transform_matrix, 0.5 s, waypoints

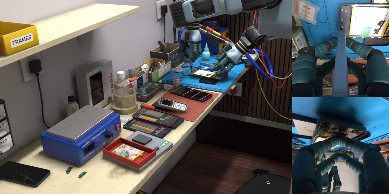R 378 -23 41, 54 47 -70, -66 75 0, 0, tips 17 -8 128, 19 2 126, -19 5 129, -19 -6 129. L 490 25 85, -1 16 -99, -98 -21 -2, 7, tips 18 13 131, 19 -10 131, -19 -4 130, -19 6 130. Base. Camera -528 1255 645, 66 -62 -42, -70 -71 -5
right matrix: -0.526 -0.660 0.536 0.378 -0.466 0.751 0.468 -0.023 -0.711 -0.003 -0.703 0.041; gripper: 0.000; thumb: 0.017 -0.008 0.128; index: 0.019 0.002 0.126; middle: -0.019 0.005 0.129; ring: -0.019 -0.006 0.129
left matrix: 0.213 -0.977 -0.010 0.490 -0.964 -0.211 0.159 0.025 -0.158 -0.025 -0.987 0.085; gripper: 0.007; thumb: 0.018 0.013 0.131; index: 0.019 -0.010 0.131; middle: -0.019 -0.004 0.130; ring: -0.019 0.006 0.130
base: 0.000 0.000 0.000

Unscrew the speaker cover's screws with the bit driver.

right matrix: -0.531 -0.659 0.533 0.380 -0.466 0.752 0.466 -0.024 -0.708 0.000 -0.707 0.031; thumb: 0.019 0.003 0.124; index: 0.019 -0.012 0.120; middle: -0.019 -0.014 0.119; ring: -0.019 0.013 0.119
left matrix: -0.702 -0.700 0.131 0.507 -0.693 0.714 0.096 0.019 -0.160 -0.023 -0.987 0.081; gripper: 0.000; thumb: 0.019 -0.003 0.124; index: 0.020 0.015 0.117; middle: -0.019 0.015 0.118; ring: -0.019 -0.015 0.118
